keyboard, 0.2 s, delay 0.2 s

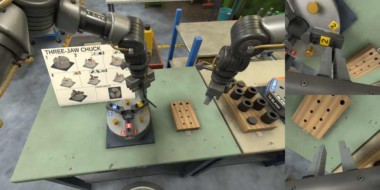R 278 476 355, 0 100 0, 50 0 87, 26. L 3 488 378, 12 98 -14, 79 -1 61, 5. Base. Camera 647, 0 78 62, 100 0 0

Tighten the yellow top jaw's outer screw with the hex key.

L> d1 f3 s1 i1 j1 x5
